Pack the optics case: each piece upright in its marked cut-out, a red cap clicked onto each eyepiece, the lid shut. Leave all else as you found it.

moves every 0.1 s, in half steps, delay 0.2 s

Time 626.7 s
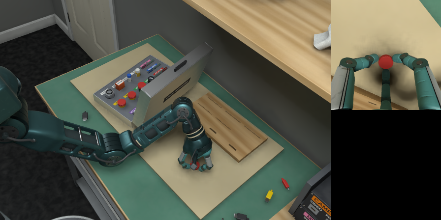C549 R529749414500600500425500566033t500474652i520512653m478513652e460721408

R498456505502494495500t500502499i496498498m503498498
R492432512506488489500t500505498i491495496m508495496
R487416521508480483500t500510496i487492493m513493494
R480400533507476477500t500511496i486492493m513492494
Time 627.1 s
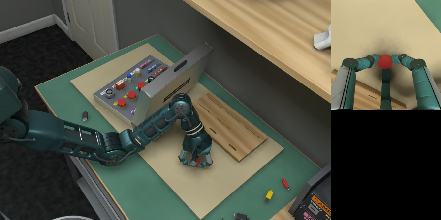C549 R529741415504600502423502563029t500475652i519511653m480512652e460720408

R475390546504474474500
R471384557499474474500
R471386563494476476500
R469392568490478478500
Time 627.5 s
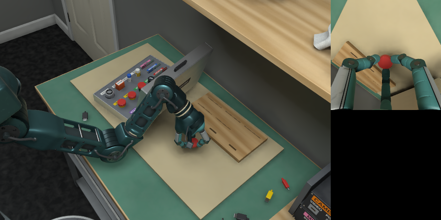C549 R525719424521597507414515549028t500476652i518510652m481511652e460718413

R467396574489478481500
R463400580487480482500
R461404585486482484500
R456414592484482489500
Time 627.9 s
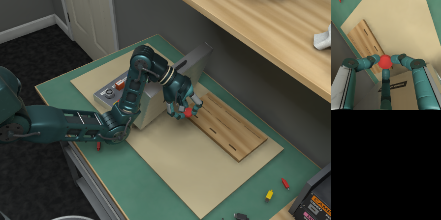C549 R518698439535594504411531533028t500476652i518510652m481511652e461710428

R451424596484482494500
R445442603484480498500
R444462610486478504500
R447496613487476510500
